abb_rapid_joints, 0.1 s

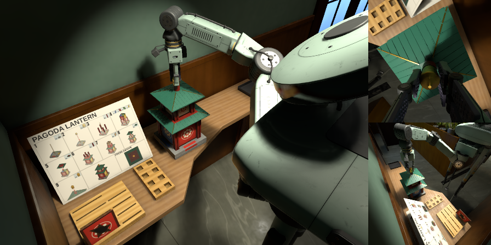R joints 61 119 -79 78 117 -105 149, 737 -150 356, 0 0 -100, 81 -58 0, 28. Torso joints 604. Base. Camera 56 422 889, 56 -50 -66, -69 -73 -4
MoveAbsJ [60.8,118.6,-79.2,77.5,116.6,-105.3,148.9], vmax, fine, tool0;
g_MoveTo 27.6;
Set_torso [604.5];
Set_base [0.0,0.0,0.0];

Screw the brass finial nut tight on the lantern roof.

MoveAbsJ [61.1,120.0,-80.9,77.3,118.2,-104.0,169.2], vmax, fine, tool0;
g_MoveTo 37.8;
Set_base [-0.2,-0.1,0.0];
